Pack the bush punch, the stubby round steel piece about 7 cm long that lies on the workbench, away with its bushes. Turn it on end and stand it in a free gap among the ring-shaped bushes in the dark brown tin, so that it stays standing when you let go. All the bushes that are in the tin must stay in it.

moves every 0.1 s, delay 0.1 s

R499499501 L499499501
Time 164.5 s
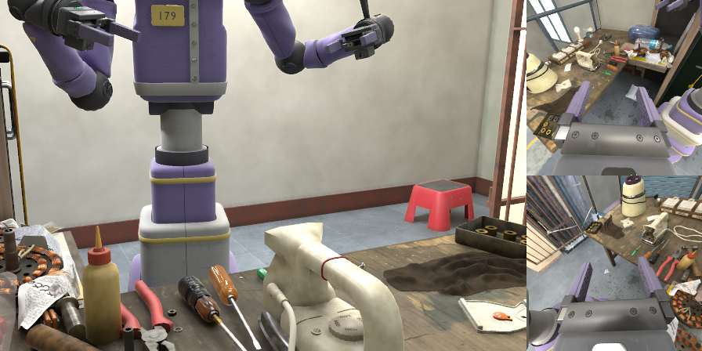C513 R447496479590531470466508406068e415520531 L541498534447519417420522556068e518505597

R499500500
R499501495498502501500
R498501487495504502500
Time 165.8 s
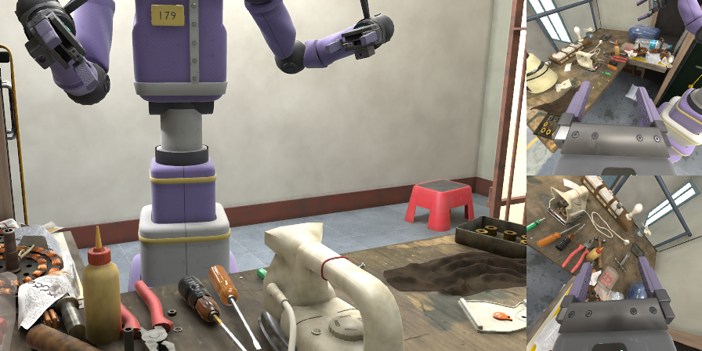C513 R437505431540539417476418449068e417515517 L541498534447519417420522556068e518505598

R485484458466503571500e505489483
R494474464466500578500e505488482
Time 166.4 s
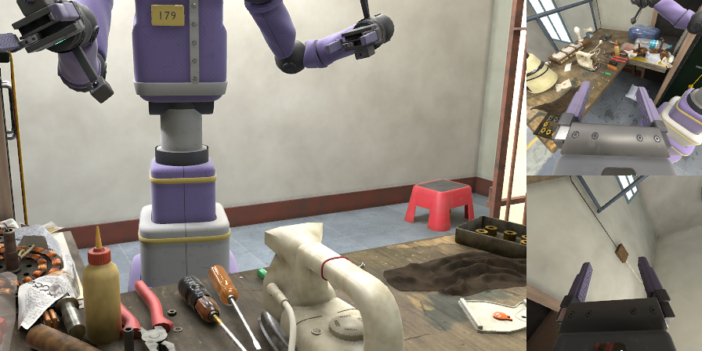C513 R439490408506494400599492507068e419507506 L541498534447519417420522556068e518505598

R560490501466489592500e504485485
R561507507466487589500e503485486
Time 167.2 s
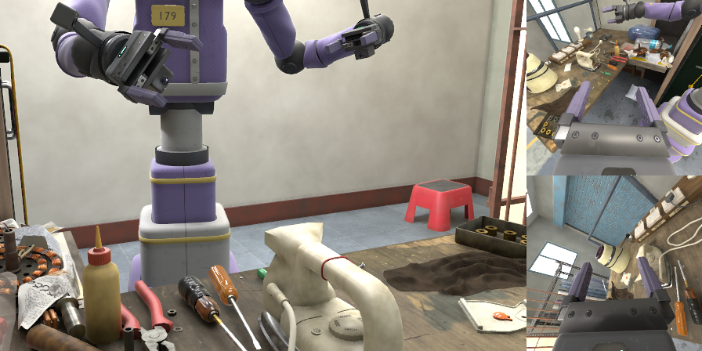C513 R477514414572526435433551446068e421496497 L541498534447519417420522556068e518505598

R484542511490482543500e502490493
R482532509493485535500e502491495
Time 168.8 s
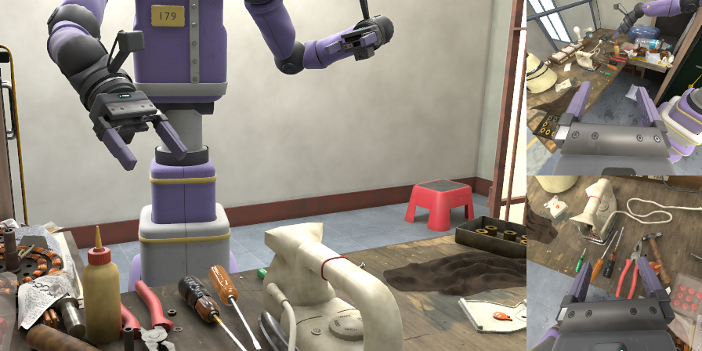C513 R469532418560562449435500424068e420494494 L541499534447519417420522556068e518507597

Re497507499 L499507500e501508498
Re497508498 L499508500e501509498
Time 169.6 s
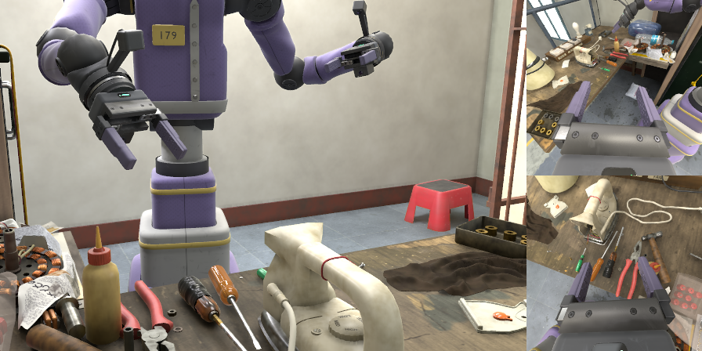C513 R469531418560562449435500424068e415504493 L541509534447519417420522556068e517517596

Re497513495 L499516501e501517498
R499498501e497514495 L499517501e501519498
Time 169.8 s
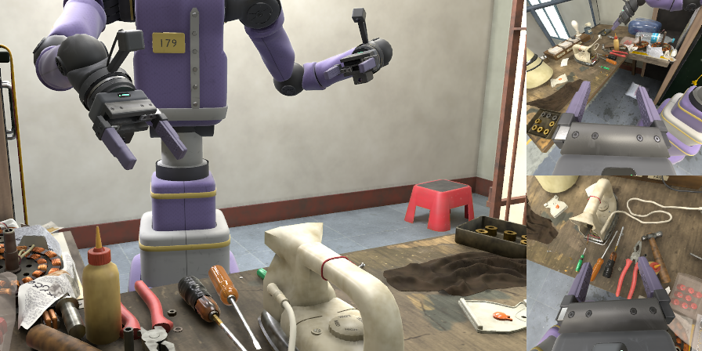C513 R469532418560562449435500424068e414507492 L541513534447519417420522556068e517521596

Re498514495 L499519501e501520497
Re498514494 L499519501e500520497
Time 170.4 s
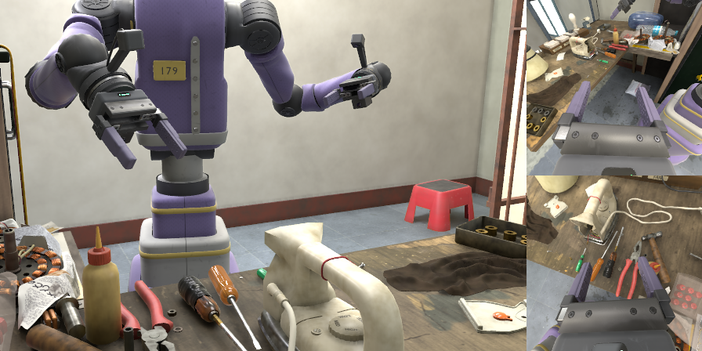C513 R469531418560562449435500424068e411517488 L541526534447519417420522556068e517534595

Re500513493 L499522500e500520497
Re501512493 L499522501e500520497
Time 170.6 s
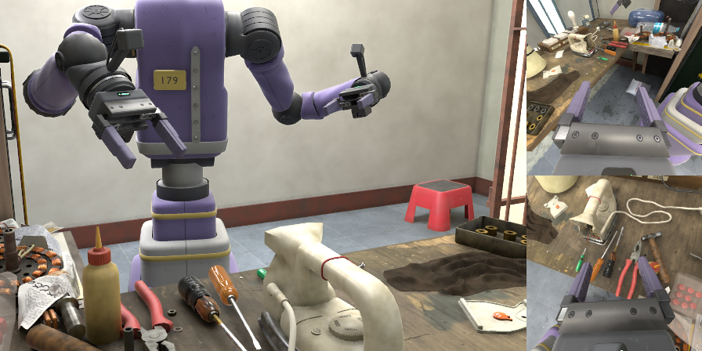C513 R469531418560562449435500424068e411520487 L541531534447519417420522556068e516539594

Re501512493 L499522501e499520497
Re501512493 L499521501e500520497
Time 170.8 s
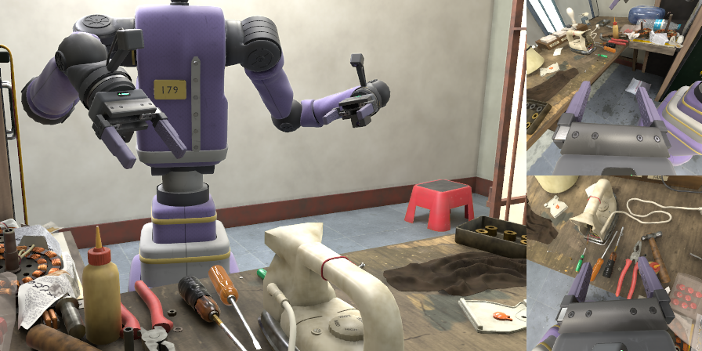C513 R469531418560562449435500424068e411523486 L541536534447519417420522556068e516543594

Re502512493 L499520501e500520497
Re502511493 L499519501e500519497
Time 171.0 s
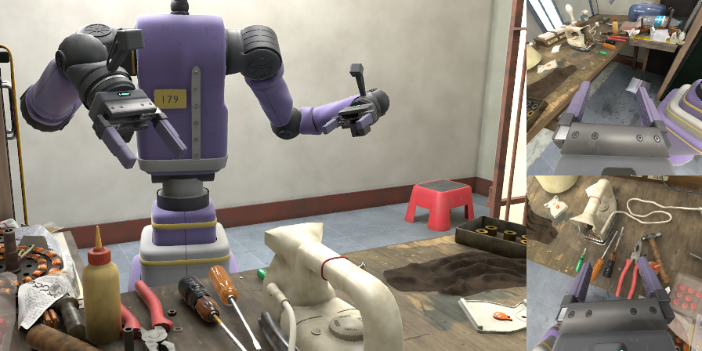C513 R469531418560562449435500424068e411525484 L541541534447519417420522556068e516548593

Re502510493 L499517501e501519498
Re502511493 L499519501e501520498
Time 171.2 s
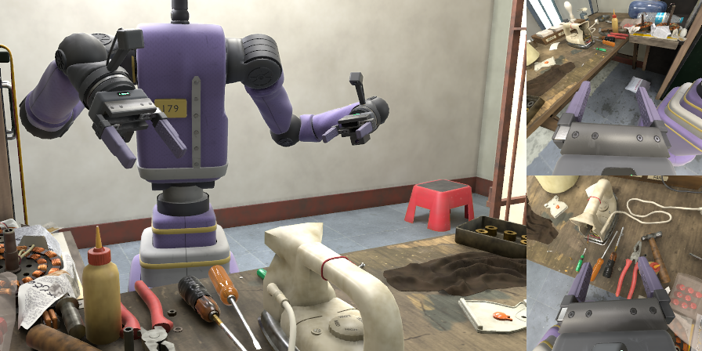C513 R469531418560561449435500424068e411528483 L541546534447519417420522556068e516552593

Re503511493 L499520501e500521497
Re503510493 L499520501e500520497
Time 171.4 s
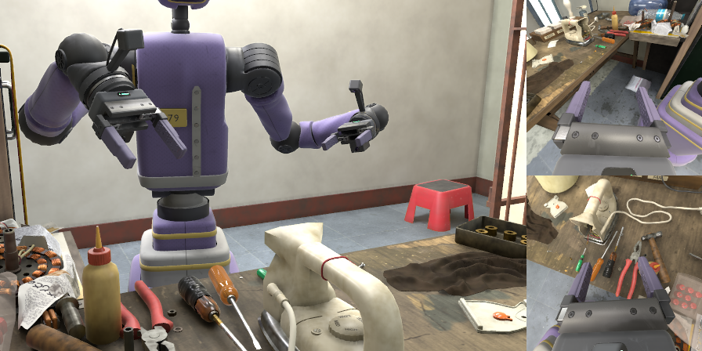C513 R469531418560562449435500424068e411530481 L541550534447519417420522556068e515557593

Re503510493 L499520501e500519497
Re503510493 L499520501e500520497
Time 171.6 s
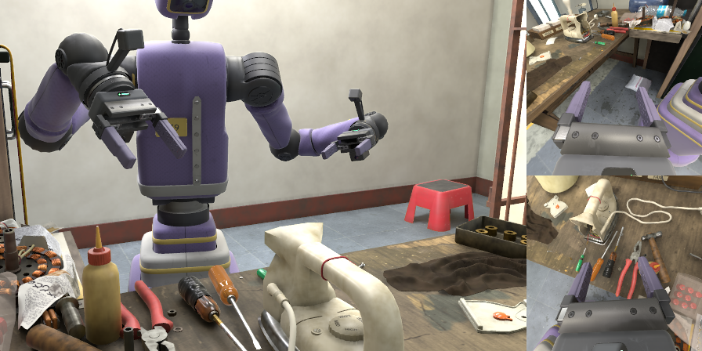C513 R469531418560562449435500424068e412533479 L541556534447519417420522556068e515561592

Re504510493 L499519500e501520497
Re504509493 L499517500e501519497
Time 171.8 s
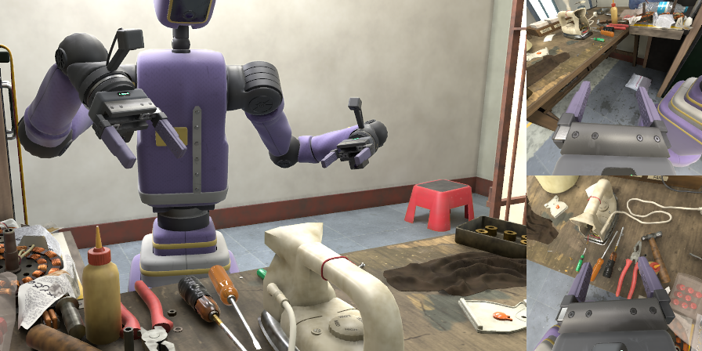C513 R469531418560562449435500424068e412535478 L541559534447519417420522556068e515565592

R499500501e504509493 L499516501e501518497
Re505509494 L499515501e501518498
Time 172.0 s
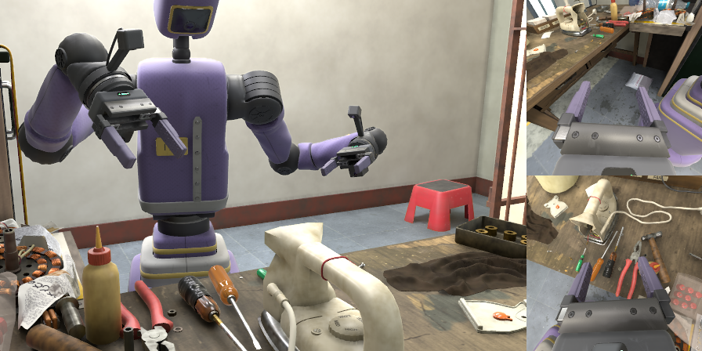C513 R469531418560562449435500424068e413537476 L541564534447519417420522556068e515569591

Re505508494 L499515501e501517498
Re504506495 L499514501e501515497
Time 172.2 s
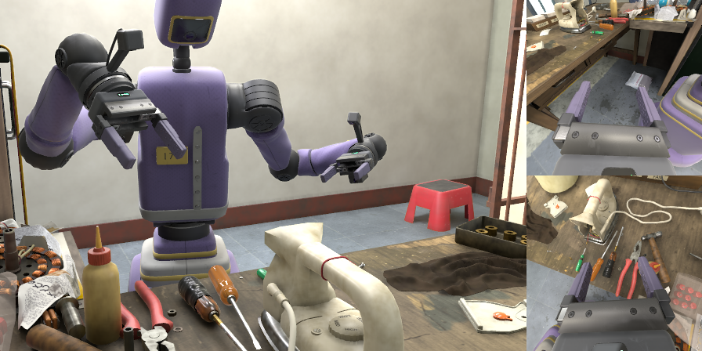C513 R469531418560562449435500424068e413539475 L541567534447519417420522556068e515573591

Re503505496 L499512501e501513497
Re503504497 L499511501e501512497
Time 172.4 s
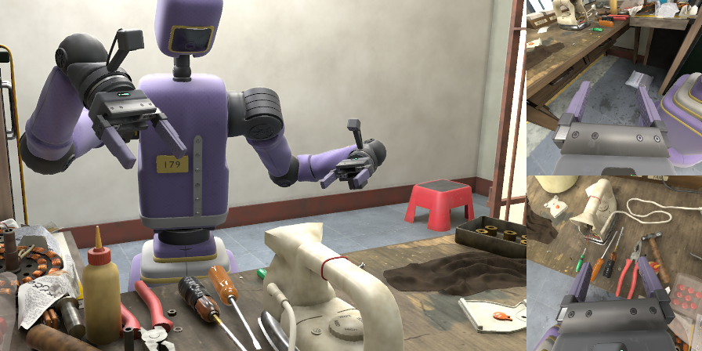C513 R469531418560561449435500424068e414540474 L541570534447519417420522556068e515576590

R499501501e503504497 L499510501e501510497
Re503504498 L499508501e501509498
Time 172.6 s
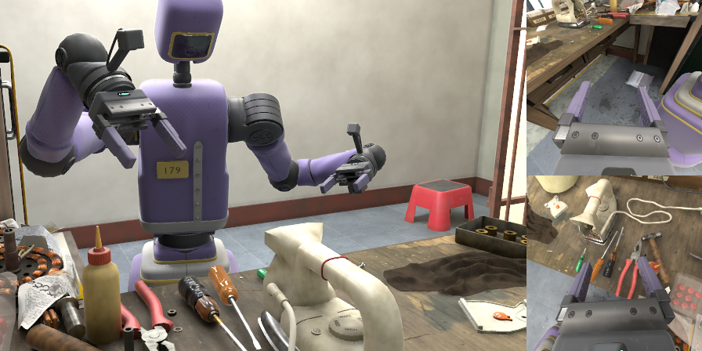C513 R469531418560561449435500424068e414541474 L541572534447519417420522556068e514578590

L499507500e501508498
L499505500e501507498
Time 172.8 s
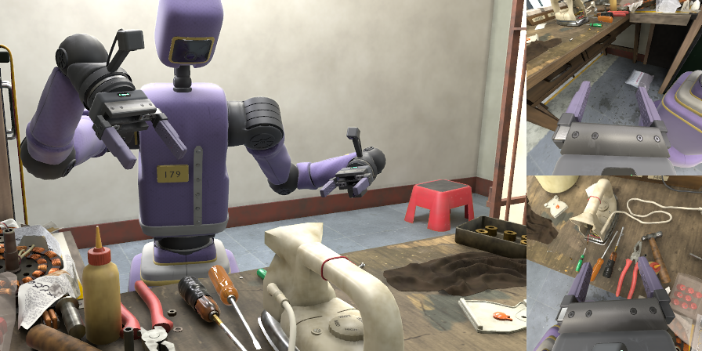C513 R469531418560561449435500424068e415541473 L541574534447519417420522556068e514580590

L499504501e501505498
L499503501e501504498
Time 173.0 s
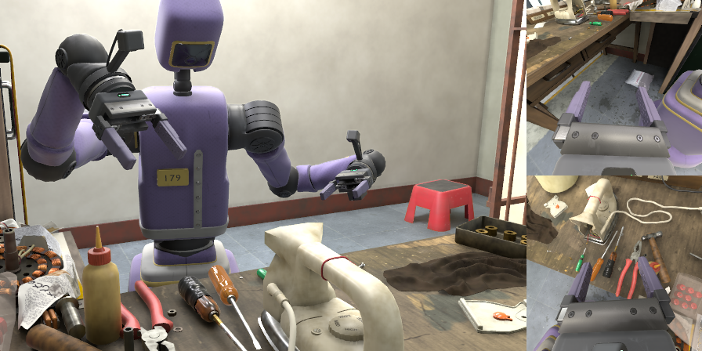C513 R469531418560561449435500424068e415542473 L541575534447519417420522556068e514581590

hold
hold
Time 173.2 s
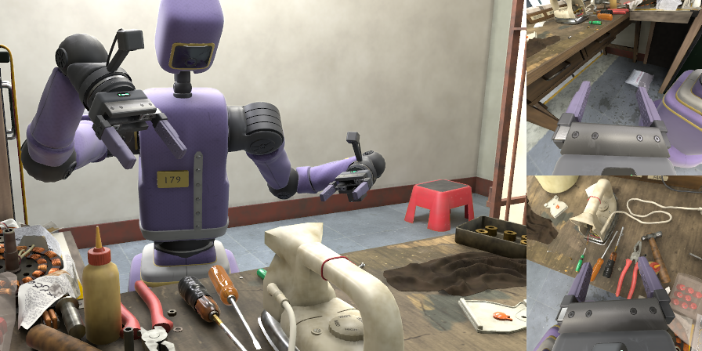C513 R469531418560561449435500424068e415542473 L541576534447519417420522556068e514582589

R498501501500500500460
R495504499501501501500
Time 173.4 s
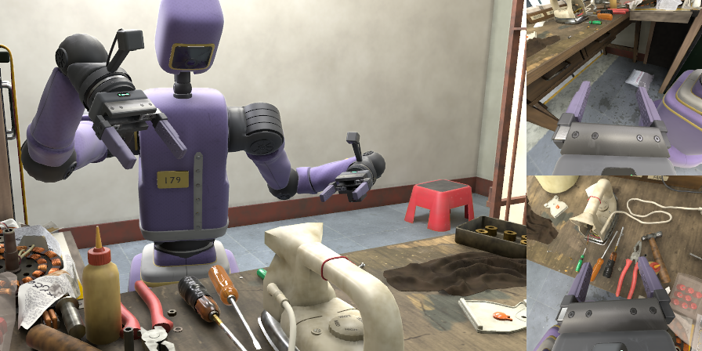C513 R469532418560561449435500424068e415542473 L541576534447519417420522556068e514581589

R491508497502502502500
R485515495504504504500
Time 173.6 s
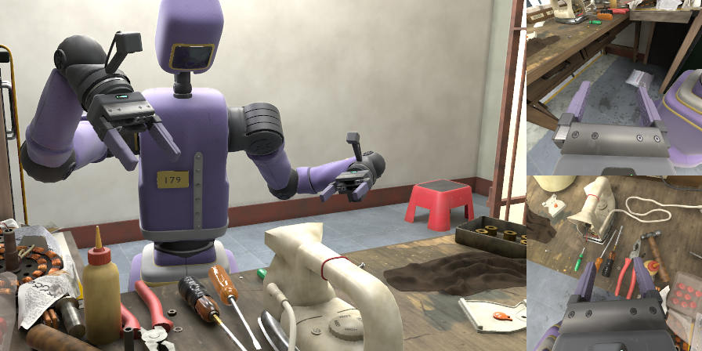C513 R467533417558563449434500425041e414542473 L541576534447519417420522556068e514581589

R480521492506506506500
R474528489509507507500
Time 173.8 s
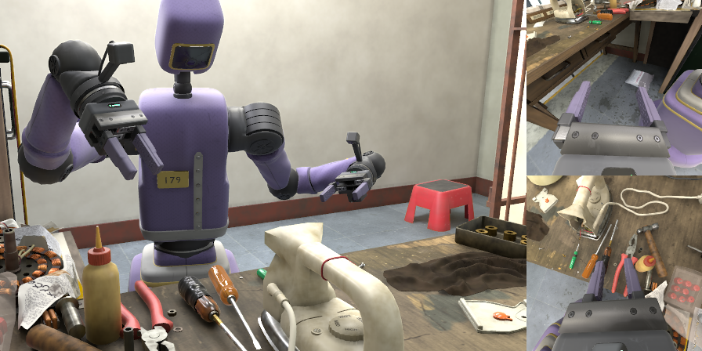C513 R463538415553568450431501428028e413543473 L541576534447519417420522556068e514581589

R470534488510508508500
R469537487511510510500
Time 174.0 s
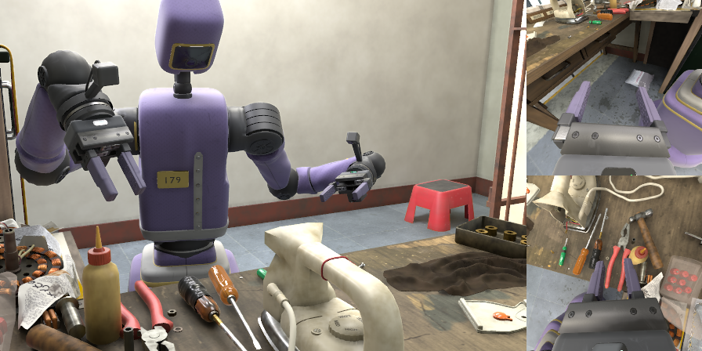C513 R457546412546575452426502432028e411544473 L541576534447519417420522556068e514581589

R471537488512510510500
R475536490511510510500
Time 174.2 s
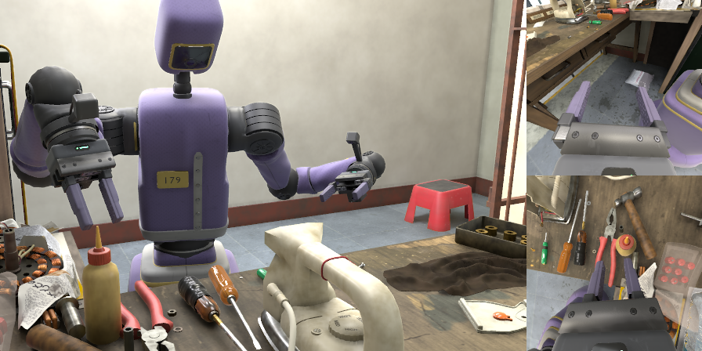C513 R450554409537582457421503438028e411544473 L541576534447519417420522556068e514581589

R479534492510509510500
R486528495509507508500
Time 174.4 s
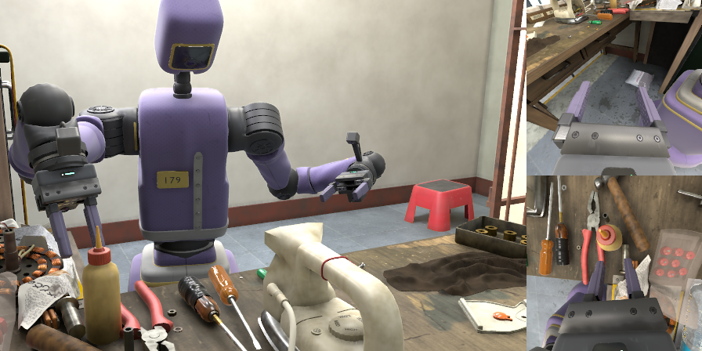C513 R445563407526589463416501445028e413543473 L541576534447519417420522556068e514581589

R491521497507506507500
R495514499505505505500
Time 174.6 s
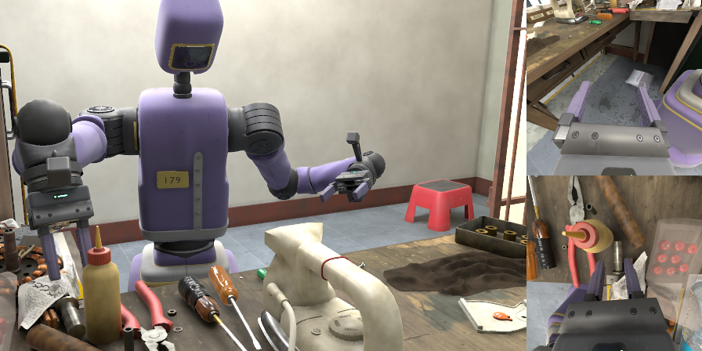C513 R444567406521591466414500448028e416542473 L541576534447519417420522556068e514581589

R497508500503503503500
R499504501
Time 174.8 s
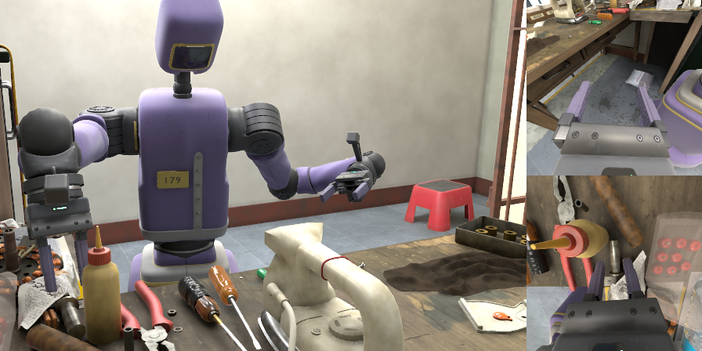C513 R443569406518593468413500450028e418541472 L541576534447519417420522556068e514581589

hold
hold
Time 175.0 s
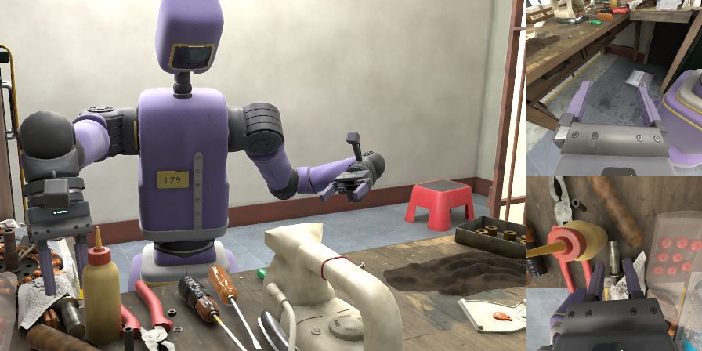C513 R443569405518593468413499450028e418541472 L541576534447519417420522556068e514581589

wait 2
R499505502
R500511500
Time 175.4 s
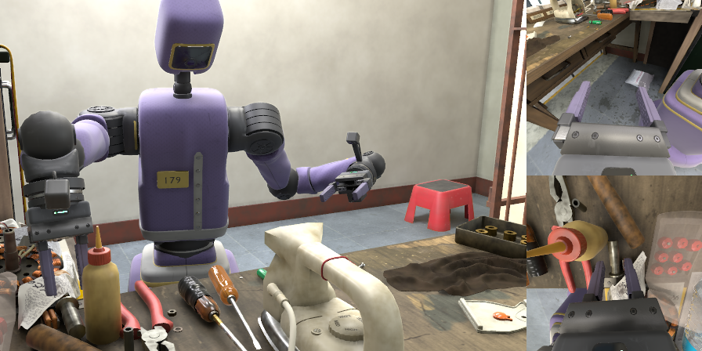C513 R443570405518593467413499450028e418542472 L541576534447519417420522556068e514581589

R501514499500501499500
R502515499
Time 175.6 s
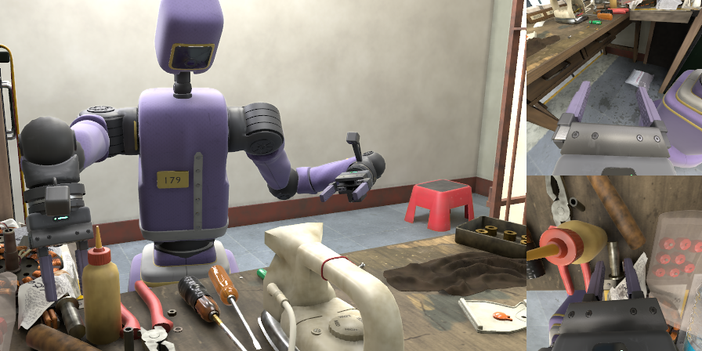C513 R444573405518593468413500451028e419543472 L541576534447519417420522556068e514581589

R502515498
R501513499
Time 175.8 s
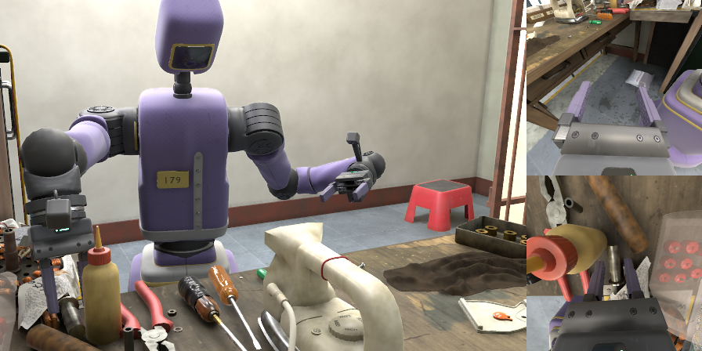C513 R444576404518593468413500451028e421543473 L541576534447519417420522556068e514581589

R500509501
R500506501500500500500
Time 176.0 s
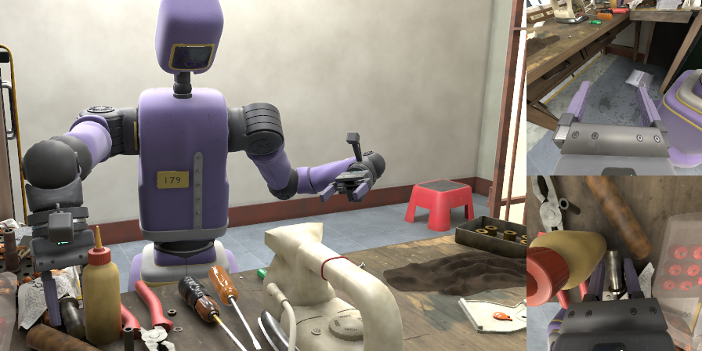C513 R445579403518593468413500451028e422544473 L541576534447519417420522556068e514581589

hold
hold
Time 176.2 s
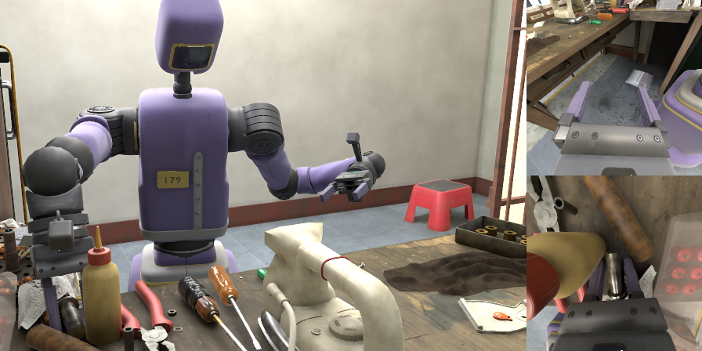C513 R445580403518593468413500451028e423543473 L541576534447519417420522556068e514581589

hold
R498499504500500500494
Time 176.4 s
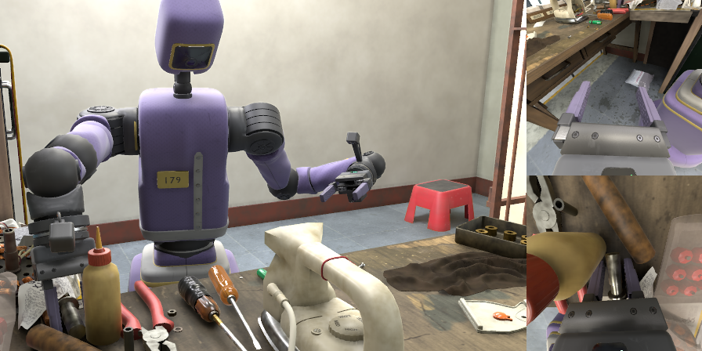C513 R445580403518593468413500451028e423543473 L541576534447519417420522556068e514581589

hold
R499500503
